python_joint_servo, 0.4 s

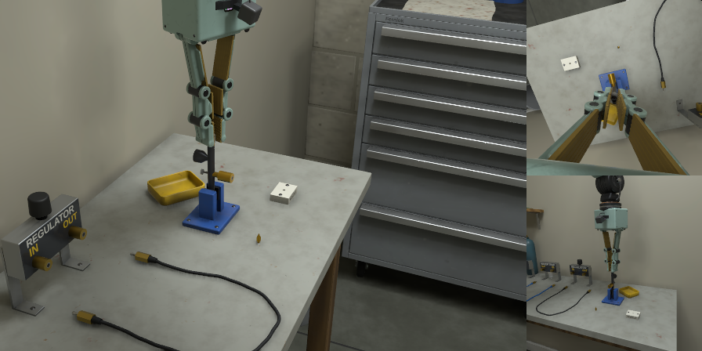R joints 26 44 94 0 42 -5, 780 -370 170, 0 0 -100, 36 93 0, 12. Torso joints 164. Camera 373 479 606, 30 -82 -48, -93 -36 3
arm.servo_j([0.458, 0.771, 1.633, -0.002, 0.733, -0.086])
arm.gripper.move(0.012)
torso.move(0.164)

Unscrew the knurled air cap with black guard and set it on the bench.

arm.servo_j([0.458, 0.771, 1.633, -0.004, 0.735, -0.746])
arm.gripper.move(0.000)
